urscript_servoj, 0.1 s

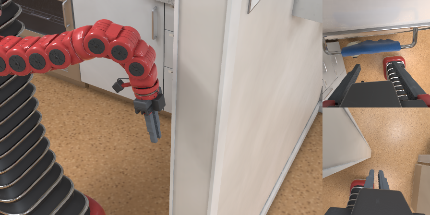R joints 49 33 -31 5 6 -35 16, 712 -183 1195, 19 -1 -98, 0 -100 1, 10. L joints 62 37 -28 5 21 -40 3, 636 323 1247, 0 0 -100, 0 -100 0, 80. Torso joints 834. Camera 1233 -1111 2184, -37 67 -64, 88 48 1
servoj([0.8565, 0.5799, -0.5462, 0.0949, 0.0986, -0.6140, 0.2765]) # right
rq_move(223) # right
servoj([1.0894, 0.6490, -0.4934, 0.0825, 0.3621, -0.6944, 0.0475]) # left
rq_move(0) # left
set_torso([0.834])

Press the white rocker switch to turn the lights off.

servoj([0.9826, 0.5161, -0.6449, 0.1359, -0.1167, -0.6023, 0.2403]) # right
rq_move(255) # right
servoj([1.0905, 0.6519, -0.4946, 0.0779, 0.3677, -0.6897, 0.0459]) # left
set_torso([0.836])
